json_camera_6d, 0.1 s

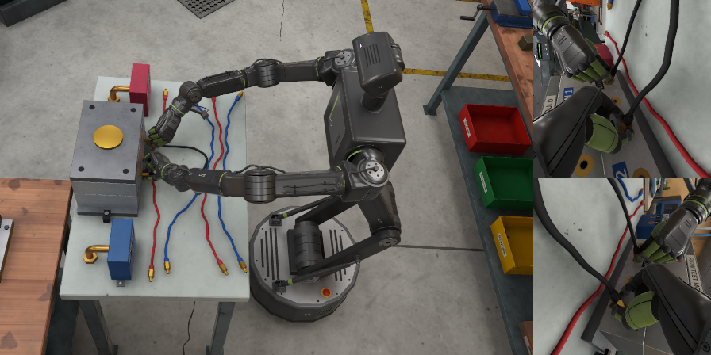R -403 -129 1905, -81 33 48, 3 84 -54, 2, tips 23 36 123, 16 60 125, 7 46 62, -10 43 55, -22 42 51. L -403 -13 1825, -80 33 50, 1 84 -54, 3, tips 19 -34 123, 16 -59 124, 6 -45 63, -10 -43 55, -22 -42 50. Base. Camera 1620, 14 -54 -83
{"right": {"position": [-0.403, -0.129, 1.905], "rotation": [0.581, 0.422, 0.696, 0.029, 0.844, -0.536], "gripper": 0.002, "thumb": [0.023, 0.036, 0.123], "index": [0.016, 0.060, 0.125], "middle": [0.007, 0.046, 0.062], "ring": [-0.010, 0.043, 0.055], "little": [-0.022, 0.042, 0.051]}, "left": {"position": [-0.403, -0.013, 1.825], "rotation": [0.604, 0.430, 0.671, 0.009, 0.839, -0.545], "gripper": 0.003, "thumb": [0.019, -0.034, 0.123], "index": [0.016, -0.059, 0.124], "middle": [0.006, -0.045, 0.063], "ring": [-0.010, -0.043, 0.055], "little": [-0.022, -0.042, 0.050]}, "base": [0.000, 0.000, 0.000]}

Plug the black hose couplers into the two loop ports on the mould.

{"right": {"position": [-0.418, -0.137, 1.900], "rotation": [0.555, 0.440, 0.706, 0.019, 0.842, -0.540], "gripper": 0.000, "thumb": [0.020, 0.070, 0.106], "index": [0.023, 0.027, 0.107], "middle": [0.007, 0.046, 0.062], "ring": [-0.010, 0.043, 0.055], "little": [-0.021, 0.042, 0.051]}, "left": {"position": [-0.415, -0.012, 1.818], "rotation": [0.590, 0.431, 0.683, 0.020, 0.838, -0.546], "gripper": 0.000, "thumb": [0.020, -0.069, 0.105], "index": [0.023, -0.025, 0.106], "middle": [0.006, -0.045, 0.063], "ring": [-0.010, -0.043, 0.055], "little": [-0.022, -0.042, 0.050]}, "base": [0.000, 0.000, 0.000]}
